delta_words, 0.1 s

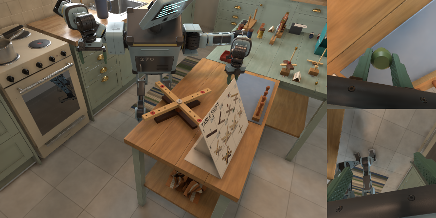R -356 595 1038, 0 100 0, -100 0 -6, 110. L 457 775 1139, 2 100 0, 99 -2 14, 33. Base. Camera 1661, 2 67 75, 100 -3 0

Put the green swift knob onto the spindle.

L left 50 up 7 near 16 ccw 8 tipleft 1 close 4 B500500500
